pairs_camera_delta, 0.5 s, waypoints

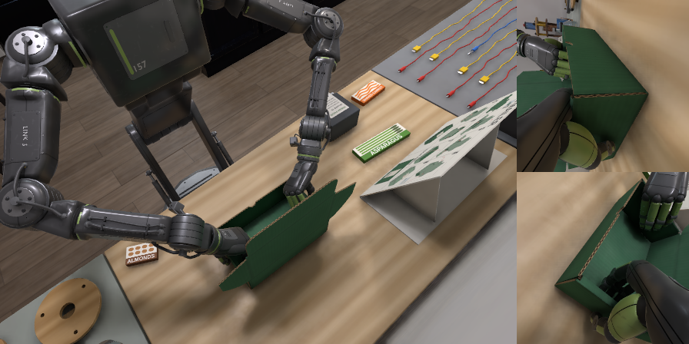R -65 220 813, 1 76 65, 82 -38 44, 29, tips 15 32 123, 21 76 126, 4 76 125, -12 73 121, -28 71 109. L 135 107 869, 43 87 24, 83 -48 28, 4, tips 14 -31 124, 20 -50 125, 5 -51 124, -13 -50 122, -28 -50 109. Base. Camera 807, -10 -58 -81

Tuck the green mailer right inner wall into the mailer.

R: position x=-3 y=+4 z=+1 rotation rx=+7.3 ry=+7.4 rz=-6.6 grip=-15 thumb thumb_x=+0 thumb_y=+0 thumb_z=+1 index index_x=+0 index_y=-7 index_z=+0 middle middle_x=+0 middle_y=-2 middle_z=-1 ring ring_x=-1 ring_y=+0 ring_z=+0 little little_x=+0 little_y=+0 little_z=+0 | L: position x=+2 y=-1 z=+1 rotation rx=-0.3 ry=-0.2 rz=-0.2 grip=-4 thumb thumb_x=-3 thumb_y=-27 thumb_z=-11 index index_x=-1 index_y=+17 index_z=-9 middle middle_x=+0 middle_y=+7 middle_z=-4 ring ring_x=+1 ring_y=+7 ring_z=-3 little little_x=+2 little_y=+4 little_z=-2 | base forward=+0 left=+0 turn_left=+0.0
